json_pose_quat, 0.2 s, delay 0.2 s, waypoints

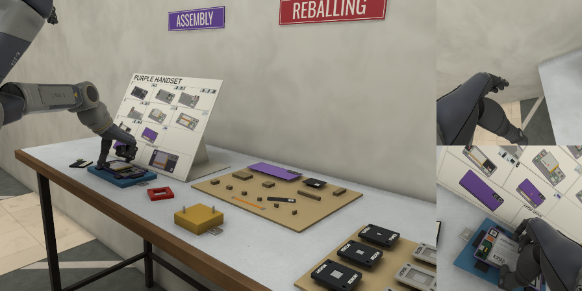R 335 -146 24, 1 10 -99, 94 -34 -2, 33, tips 14 13 111, 15 79 110, 7 45 63, -10 43 56, -22 42 51. L 493 279 445, 0 0 -100, -100 0 0, 96, tips 15 12 123, 21 -106 124, 4 -106 125, -13 -107 122, -28 -104 102. Base. Camera -424 -785 335, 89 38 -25, 40 -92 1
{"right": {"position": [0.335, -0.146, 0.024], "rotation": [0.038, -0.819, -0.571, -0.035], "gripper": 0.033, "thumb": [0.014, 0.013, 0.111], "index": [0.015, 0.079, 0.110], "middle": [0.007, 0.045, 0.063], "ring": [-0.010, 0.043, 0.056], "little": [-0.022, 0.042, 0.051]}, "left": {"position": [0.493, 0.279, 0.445], "rotation": [0.002, 0.707, -0.707, 0.000], "gripper": 0.096, "thumb": [0.015, 0.012, 0.123], "index": [0.021, -0.106, 0.124], "middle": [0.004, -0.106, 0.125], "ring": [-0.013, -0.107, 0.122], "little": [-0.028, -0.104, 0.102]}, "base": [0.000, 0.000, 0.000]}

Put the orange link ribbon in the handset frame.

{"right": {"position": [0.335, -0.146, 0.030], "rotation": [0.038, -0.819, -0.571, -0.034], "gripper": 0.037, "thumb": [0.015, 0.011, 0.114], "index": [0.015, 0.083, 0.115], "middle": [0.007, 0.044, 0.069], "ring": [-0.010, 0.042, 0.060], "little": [-0.022, 0.041, 0.054]}, "left": {"position": [0.493, 0.279, 0.446]}}
